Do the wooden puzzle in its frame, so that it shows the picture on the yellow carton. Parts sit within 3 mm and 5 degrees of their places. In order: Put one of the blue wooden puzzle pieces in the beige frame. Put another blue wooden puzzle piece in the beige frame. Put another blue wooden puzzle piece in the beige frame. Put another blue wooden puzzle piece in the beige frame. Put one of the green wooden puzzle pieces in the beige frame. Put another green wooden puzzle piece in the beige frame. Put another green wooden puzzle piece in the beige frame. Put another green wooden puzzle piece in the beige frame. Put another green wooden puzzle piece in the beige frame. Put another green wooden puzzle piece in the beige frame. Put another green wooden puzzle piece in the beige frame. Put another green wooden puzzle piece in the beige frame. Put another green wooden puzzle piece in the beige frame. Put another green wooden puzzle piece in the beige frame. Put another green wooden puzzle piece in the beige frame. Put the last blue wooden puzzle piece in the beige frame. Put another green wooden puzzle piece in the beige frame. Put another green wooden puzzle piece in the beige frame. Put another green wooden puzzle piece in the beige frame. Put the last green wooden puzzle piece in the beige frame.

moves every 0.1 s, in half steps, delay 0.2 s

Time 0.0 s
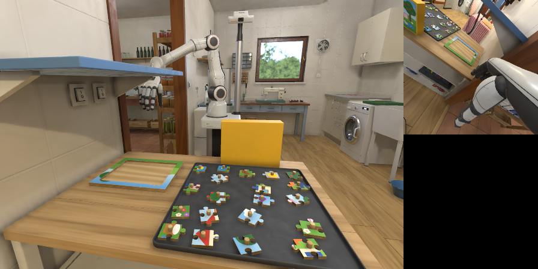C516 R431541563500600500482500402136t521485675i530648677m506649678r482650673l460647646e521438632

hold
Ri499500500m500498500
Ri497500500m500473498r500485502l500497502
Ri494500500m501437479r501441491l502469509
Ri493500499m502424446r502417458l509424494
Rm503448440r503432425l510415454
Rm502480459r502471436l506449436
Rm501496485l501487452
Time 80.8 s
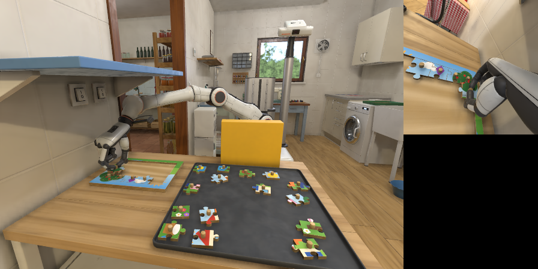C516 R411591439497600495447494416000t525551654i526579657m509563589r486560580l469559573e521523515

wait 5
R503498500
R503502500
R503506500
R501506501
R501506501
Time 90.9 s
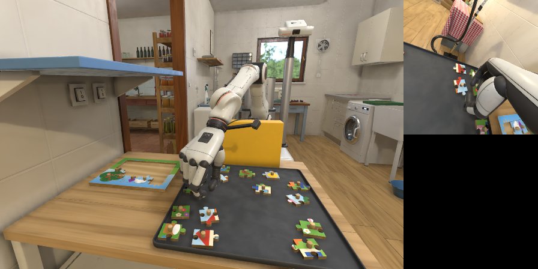C516 R507584377497600496443495418010t524544654i525589657m509561605r486557594l470556584e569494499

R600502470
R599502468501502499500
R603500467
R600500467
R600502467
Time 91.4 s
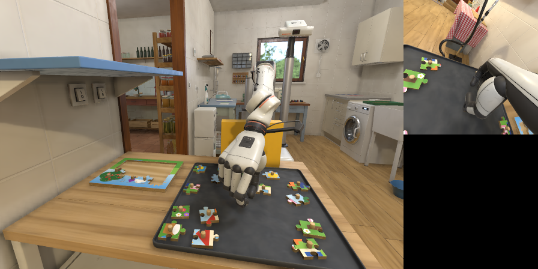C516 R535585368497600496443495418010t524544654i525589657m509561605r486557594l470556584e578493497

R595502467
R579500470
R560506477499500499500
R536514489
R516520496
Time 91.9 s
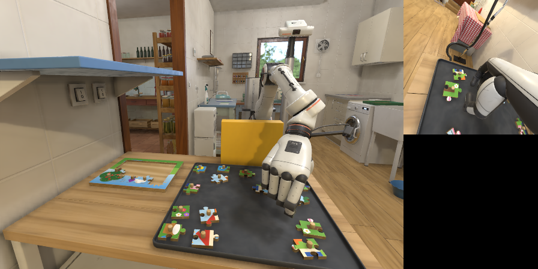C516 R561586359497600497442495418010t524544654i525589657m509561605r486557594l470556584e587496491

R503514500
R499504501
hold
hold
hold
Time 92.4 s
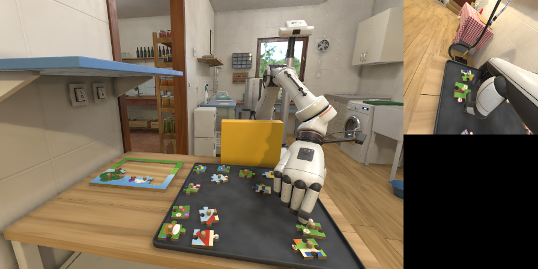C516 R566589357497600496442495418010t524544654i525589657m509561605r486557594l470556584e589498489

hold
R496498501
hold
R497498503
hold
hold
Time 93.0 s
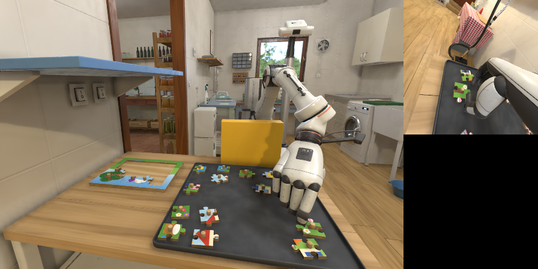C516 R566589357497600496442495418010t524544654i525589657m509561605r486557594l470556584e589498489

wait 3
R510510493t500505500i500495500
R519524488
R522526488i500495500
R514518492t500502500i501494499
R507506496t500502500
Rt500503500i501495500
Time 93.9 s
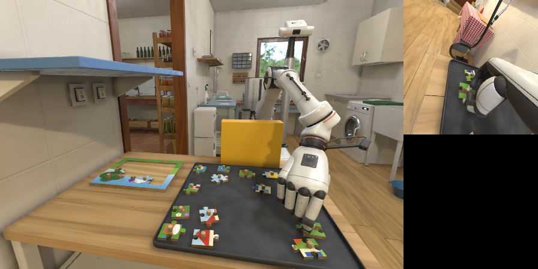C516 R569594355497600496442496418003t524549654i525585657m509561605r486557594l470556584e590500487

R500498503500502500500t500503500i500496500
Rt500500499i500499499
R500498503500500500500t501503498i501497498m500500498r500501497l500500498
Rt501506497i501495497m500499495r500500496l501500496
R499494501i501494497r500500496
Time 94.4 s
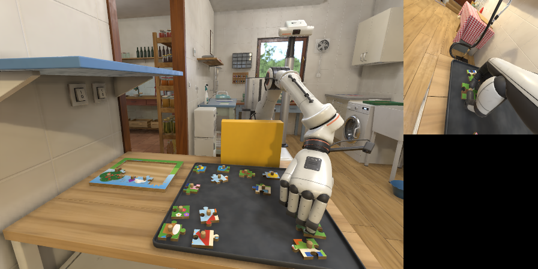C516 R570595354497600496442495419000t524550655i526580657m509561605r486557594l470556584e590501486

R499476501t501507498i501493497m500500495r500500496l501501496
R494456505500502500500m500500495r500500496l501501496
R467450523500510500500r500501496
R436460543500518500500t501507497m500500496r500501496l500501497
R416476556500522500500m500500496r500501496l500501497
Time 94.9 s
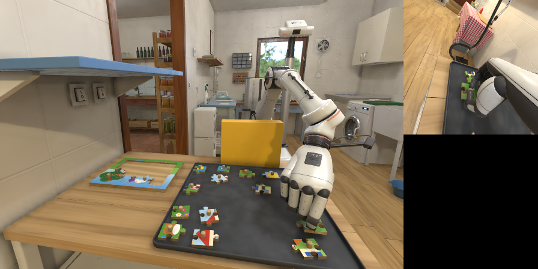C516 R569590355497600496441495419000t524551654i526579656m509561598r486557588l470557578e590500487

R410486562500524500500
R411494560500526500500m500501497r499501497l500501497
R410496559501526501500
R409496560501526501500m500502498r500502498l500501498
R409494560501526501500
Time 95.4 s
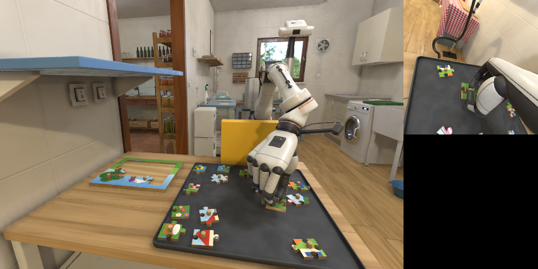C516 R548584368497600496426495433000t524552654i526579656m510561592r486558582l470558574e585493496

R409496563503526500500m500502498r500502498
R410496562503526500500
R409496560501526501500
R409498560501526501500
R411498560501526501500
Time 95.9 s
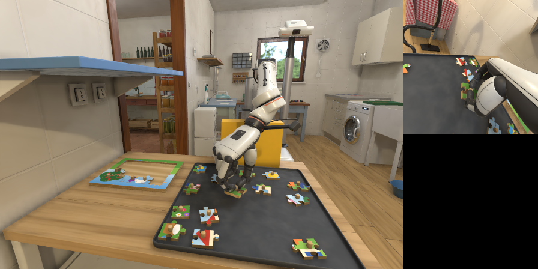C516 R523583384497600498412496453000t524552654i526579656m509564589r486560580l469559572e579490501

R410498562501526501500
R410496559501526501500
R410498559501526501500
R410500559501526501500
R410500559501526501500
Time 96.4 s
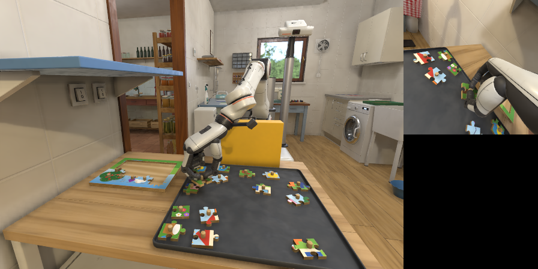C516 R498583400496600499403496476000t524552654i526579656m509564589r486560579l469559572e573490504

R413498559501524501500
R411498560500526503500
R411500560500526503500
R410502559501526501500
R413500559501526501500
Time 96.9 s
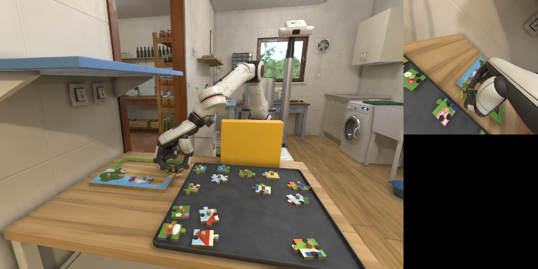C516 R473583416496600500400496500000t524552654i526579656m509564589r486560579l469559572e564492504

R413500559501526501500
R410500559501524501500
R410502559501524501500
R413502559500526503500
R414502558500526503500
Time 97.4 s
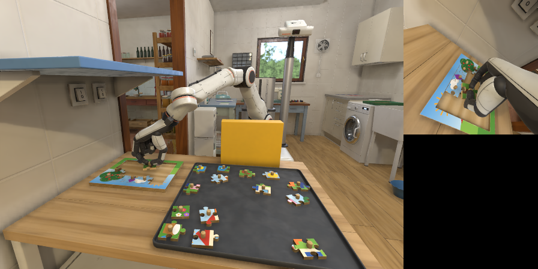C516 R447584432497600501403497524000t524552654i526579656m509564589r486560579l469559572e552500503

R413502559501526501500
R414504558501524501500
R429506550501520501500
R448510538501516501500
R470516520
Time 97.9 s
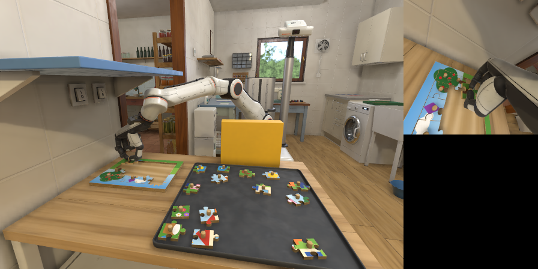C516 R423585447497600502412497547000t524552654i526579656m509564589r486560579l469559572e536514501

R487524509500504503500
R499520501
R503514500
R503506500
R503500500
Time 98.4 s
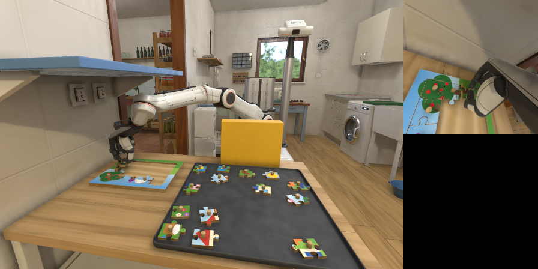C516 R414590453497600502416496554000t524552654i526579656m509564589r486560579l469559572e530523500

hold
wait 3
R506498500
hold
hold
hold
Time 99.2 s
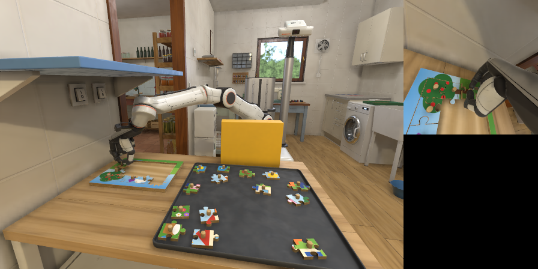C516 R415592452496600502416496554000t524552654i526579656m509564589r486560579l469559572e530523500

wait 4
R503498503501504501500
R503500503501506501500
R501504501
R501506501
R501506501
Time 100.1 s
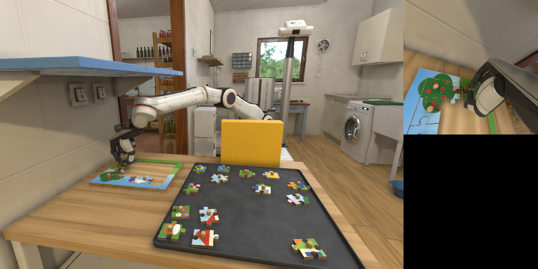C516 R415592453496600503417495556000t524552654i526579656m509564589r486560579l469559572e530523499

R501506501
R501504501
R503504503
R504504502
hold
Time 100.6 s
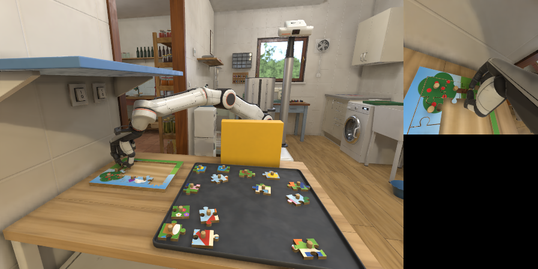C516 R415594453496600503417495556000t524552654i526579656m509564589r486560579l469559572e530524499

R501496501
hold
hold
hold
hold
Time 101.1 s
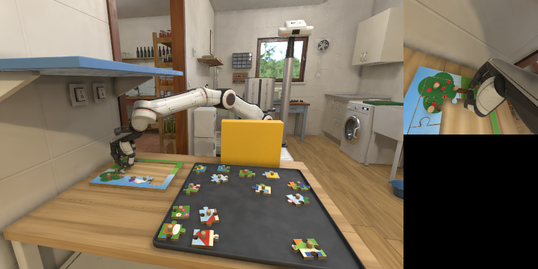C516 R415595453496600503417495556000t524552654i526579656m509564589r486560579l469559572e530524499

hold
R503498500
R504498499500498500500
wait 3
Rt501503499i501496498
R501496501t500501500i500499500
R501494501t500499500i500501500
Rt500498500i500502500
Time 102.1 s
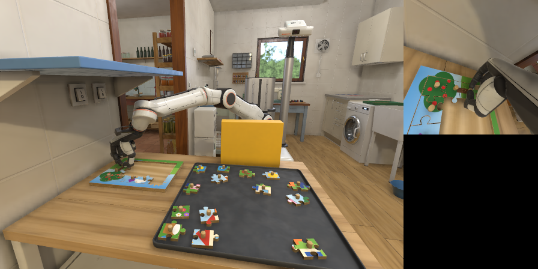C516 R415595452496600503417495555000t524551654i526579656m509564589r486560579l469559572e530524499

R501494501t500498499i500502499
R501490501t500497500i499503500
R503476503t500494500i499508500m500498506r500500504l501498505
R507462502500496500500t500496500i499507500m500497510r500498505l500498504
R520458498500484500500t500498500m500497511r500496506l501498508
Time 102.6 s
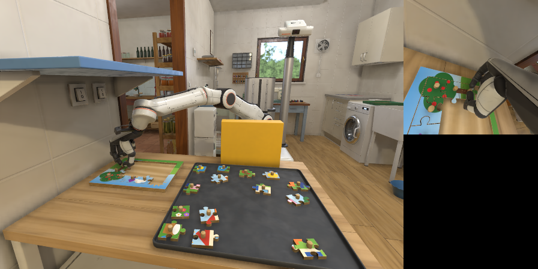C516 R415593452496600503417495555005t524548654i526583656m509564589r486560580l469559572e530524499

R537466496500470500500m499500509r500498508l500499505
R548474496500462500500m499501506
R558482495499454501500m500500503r500501505l500500502
R564490495497450500500m500500502r500500503l501500502
R570494495499446499500r500500503l501500502
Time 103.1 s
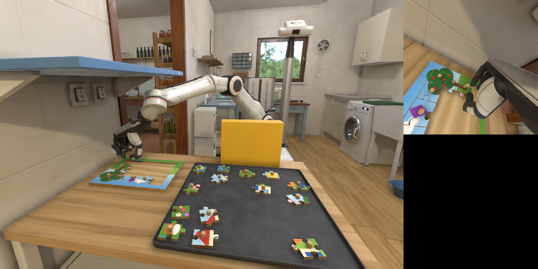C516 R423585451495600503406495534010t524544654i525589656m509561604r486557591l469556581e538509505

R570494495499444499500m500501501l501500502
R570494493499444499500
R567492493499446499500l500499502
R565494494499448499500
R561496495499450499500
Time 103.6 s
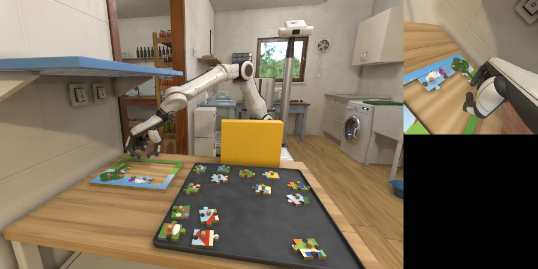C516 R441584449495600500402495483010t524544654i525589656m509562605r486558594l470556584e554491518

R555498495497452497500
R551496493497456497500
R550496495497458497500
R551498496497458497500
R550498495499460499500
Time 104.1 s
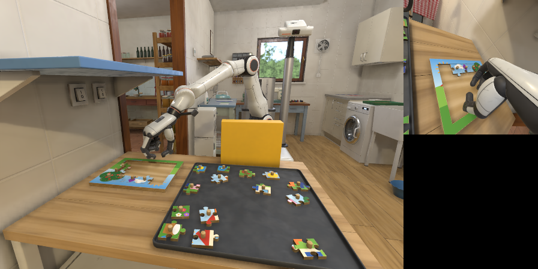C516 R457583447495600498419495441010t524544654i525589656m509562605r486558594l470555585e563484526

R553496492499456499500
R557498491497452497500
R560498491497448497500
R564500492499446496500
R565498491499444496500
